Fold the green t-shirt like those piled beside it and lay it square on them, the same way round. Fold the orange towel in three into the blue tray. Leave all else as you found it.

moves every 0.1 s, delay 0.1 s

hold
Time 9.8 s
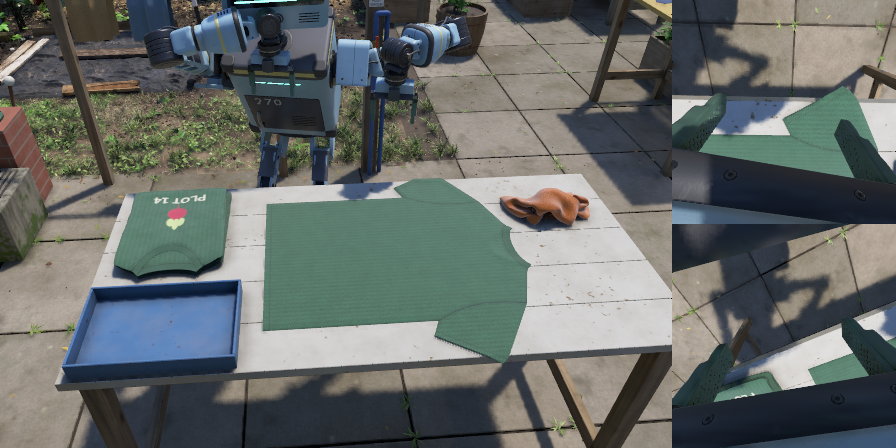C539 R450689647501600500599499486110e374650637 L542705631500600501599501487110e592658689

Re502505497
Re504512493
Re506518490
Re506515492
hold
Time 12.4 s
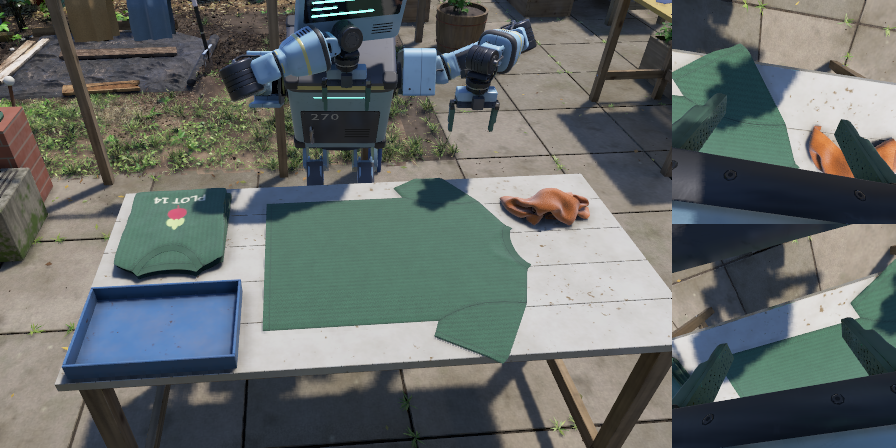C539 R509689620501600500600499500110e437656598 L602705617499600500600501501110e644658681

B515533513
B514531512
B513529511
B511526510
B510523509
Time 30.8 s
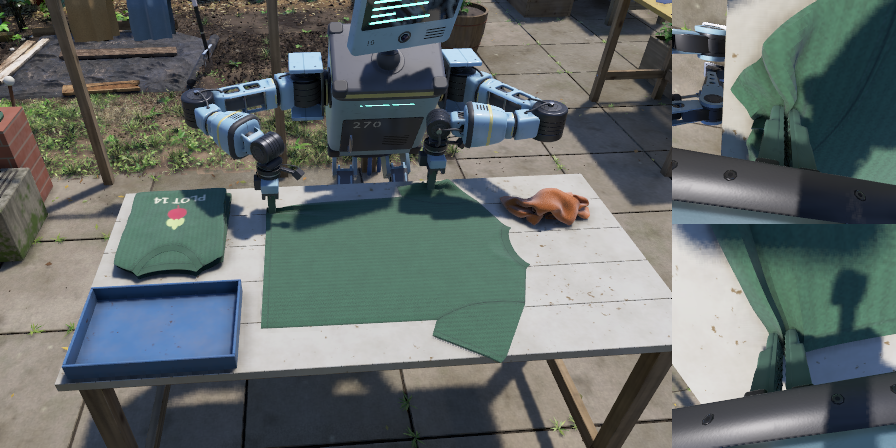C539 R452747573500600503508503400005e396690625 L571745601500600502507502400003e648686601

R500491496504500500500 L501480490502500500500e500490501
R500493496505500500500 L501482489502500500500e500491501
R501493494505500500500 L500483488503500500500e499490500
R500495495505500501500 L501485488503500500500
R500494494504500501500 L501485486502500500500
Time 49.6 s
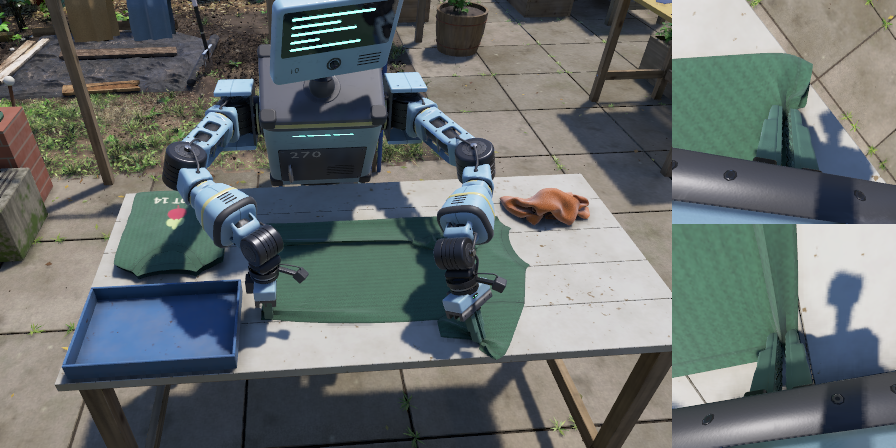C539 R459749473500600499507499400006e407680529 L581749454533588466428500430006e586687545

hold
R500501501
hold
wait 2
R500496501498500500500 L500487504499497501500
R500491503496500500500 L500472508497493502500
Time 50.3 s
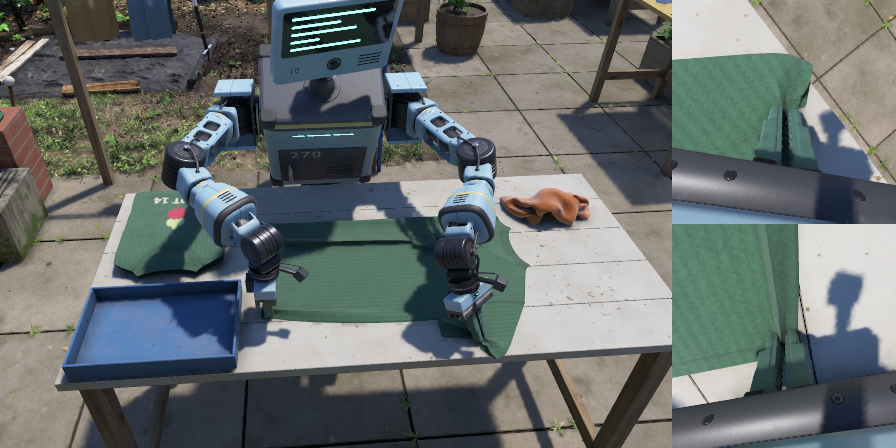C539 R459749474500600499507499400006e406679529 L582749455533588466429499430006e588686546

R499488504495500500500 L500467510495492502500
R499489504495500500500 L499472511495492502500
R500492504495500499500 L499476511496492502500e511485509
R500492504495500499500 L499478512496492502500e511485509
R499492506495500500500 L499480514495492502500e512488510
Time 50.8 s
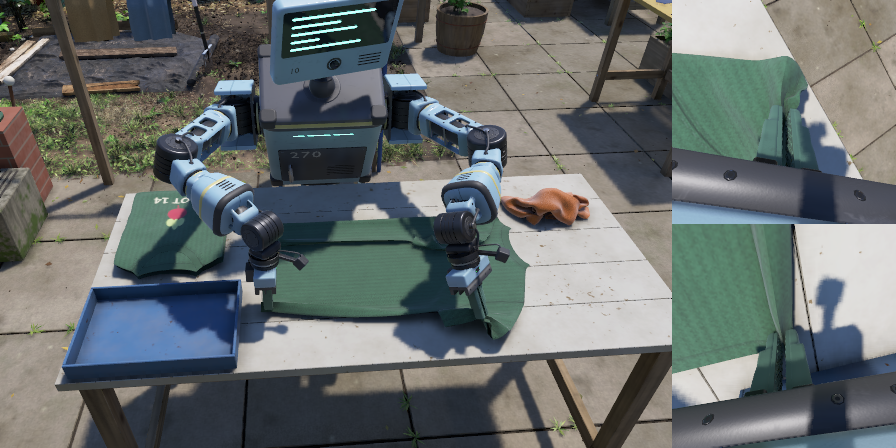C539 R459744476501600491507491401005e401676531 L581734460534587464439491421006e594679550

R499493507495500500500 L499481515495492503500e512489510
R500494506495500500500 L500482517496492503500
R499494506495500500500 L499483517496492502500
R499494507495500499500 L498483518495492502500
R499494508495500499500 L498484519495493503500
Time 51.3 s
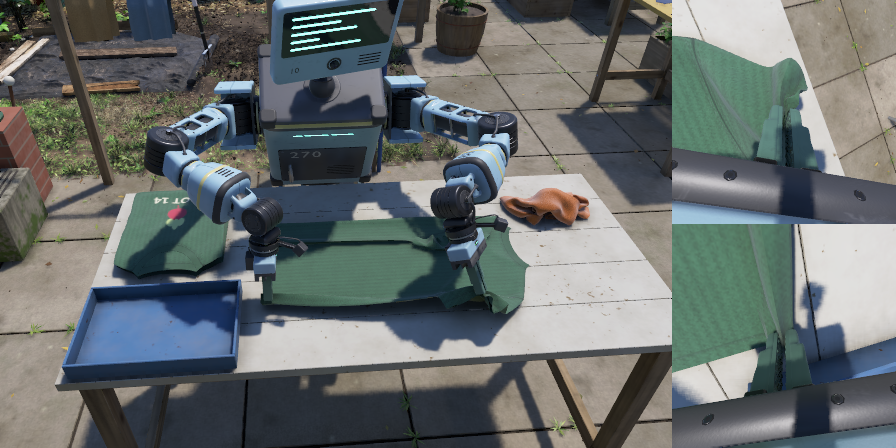C539 R458740480501598480507480402005e395671534 L581723469536585461454480414005e602672557

R499495509495500500500 L499486520496493503500
R500495509495500500500 L499488520496492503500
R500495508495500500500 L498489520495492503500
R499496508495500499500 L498490522495492502500
R499496509495500499500 L499490523495492503500e510493513
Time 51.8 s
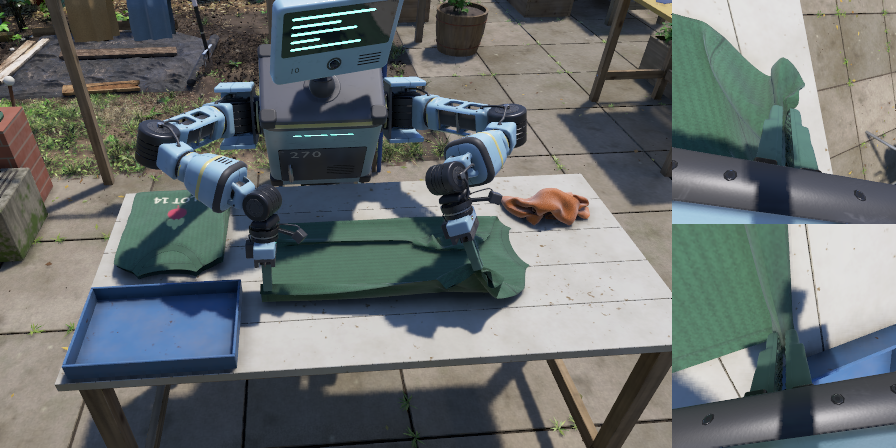C539 R458737484502596471507471404005e391669537 L580716479537583458467470411005e607670562

R499497509495500500500 L499492523496493503500
R500497509495500500500e494493505 L498494523496493503500
R499497509495500500500 L498495523495493503500
R499498510495500500500 L499496523495492503500
R499499510495500500500 L498497524495492503500
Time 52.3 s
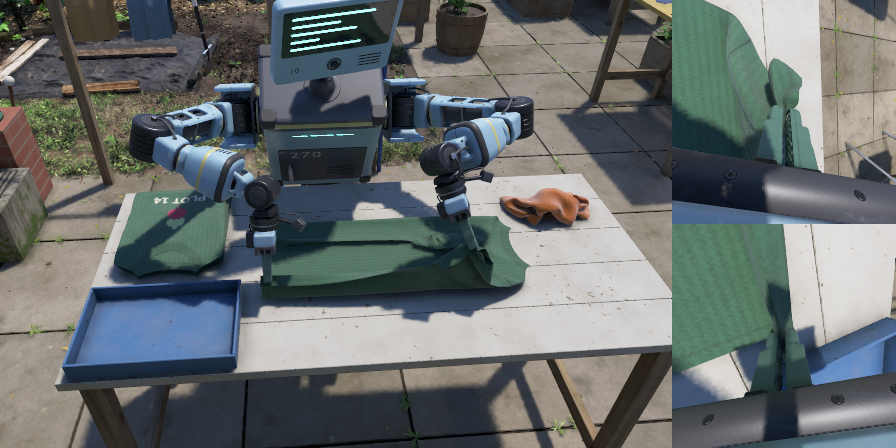C539 R458735489503593462507462408005e387666539 L579712492539581456481460410005e613668569

R499499509495500499500 L498498524495493503500
R499499509495500499500 L498499523495493503500
R499500510495501500500 L498501523495493503500
R499500509495501500500 L499502522496493503500
R500500505497500500500 L499502513498496502500
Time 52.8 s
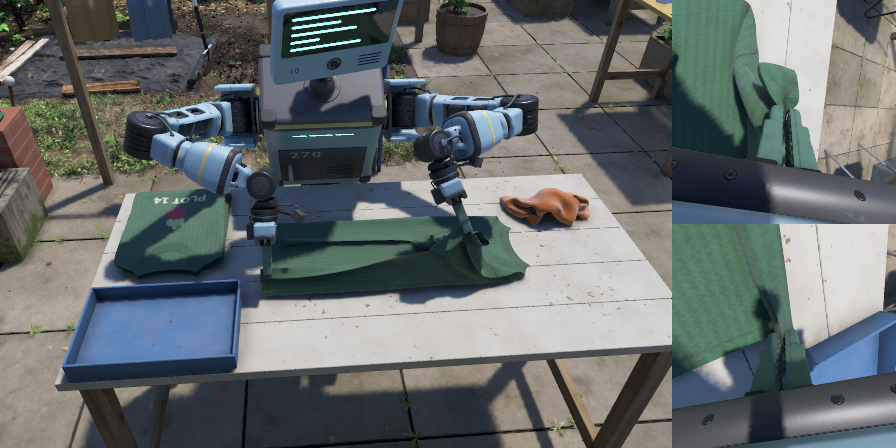C539 R457735494503588453506453412005e384666541 L577711505540579453496450413005e618670575

L499501504
hold
hold
hold
hold
R500500498 L500500498 B499500500
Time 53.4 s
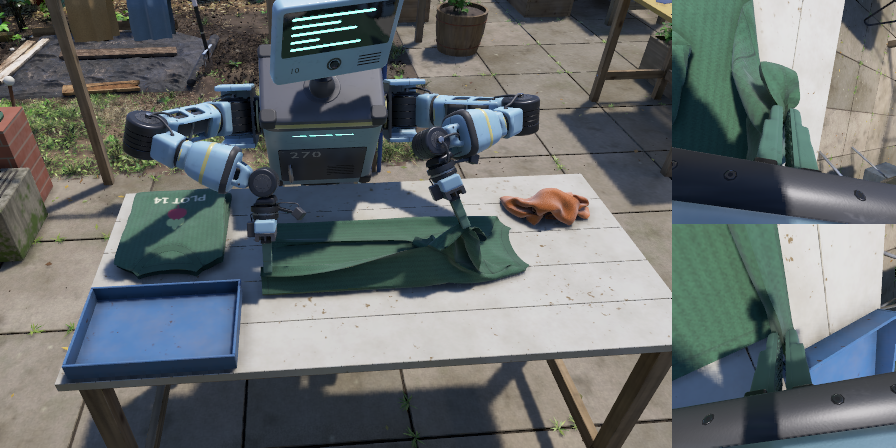C539 R457735496503587451506451413005e383666542 L577711509541579453500449414005e619670577

R500500496 L500500496 B497501500
R500500495 L500500495 B494501500
R501500494 L501499494 B493501499
R500500493 L500499493 B492501499
R500500490 L499500490500499500500e497496496 B490501499
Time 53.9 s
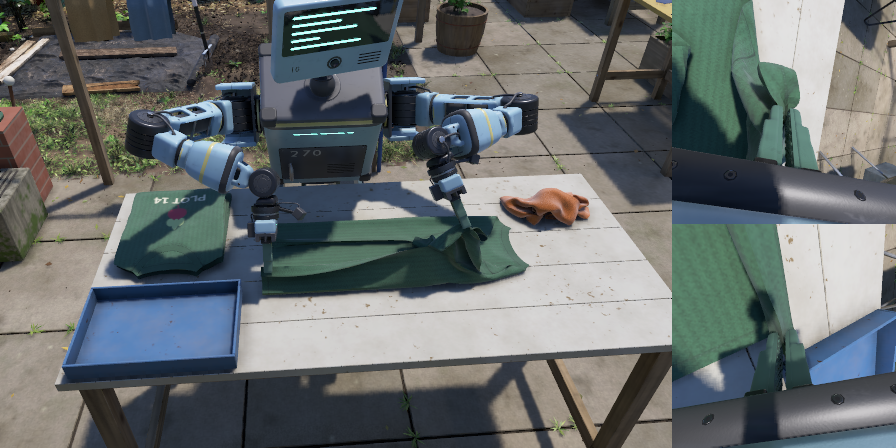C539 R457735496503587451506451413005e384666543 L577711509541579453500449414005e618670578

R500500488 L500500489 B488501499
R500499488e505498498 L500499489 B487501499
R500500487 L500500488 B486502499
R501500485 L501500486 B486502499
R501500485500499500500 L501500485 B485502499
